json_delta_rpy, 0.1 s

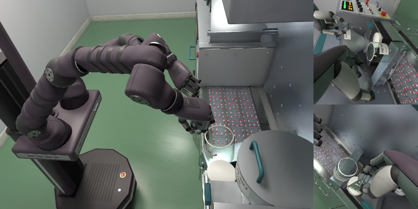R 729 -310 1292, 9 2 -100, 95 29 9, 1, tips 15 34 139, 24 49 140, 6 50 140, -9 36 57, -22 35 52. L 743 -83 1233, 70 7 -71, -18 98 -7, 11, tips 16 -23 121, 16 -62 123, 6 -35 79, -9 -33 70, -22 -32 62. Camera 707 -741 1822, -14 70 -70, 99 11 -9

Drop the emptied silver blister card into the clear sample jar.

{"right": {"position": {"x": 12.8, "y": 14.3, "z": -2.4}, "grip": 0.00}, "left": {"position": {"x": -10.3, "y": 17.9, "z": -2.2}, "rotation": {"roll": -0.9, "pitch": 1.5, "yaw": 1.5}}}
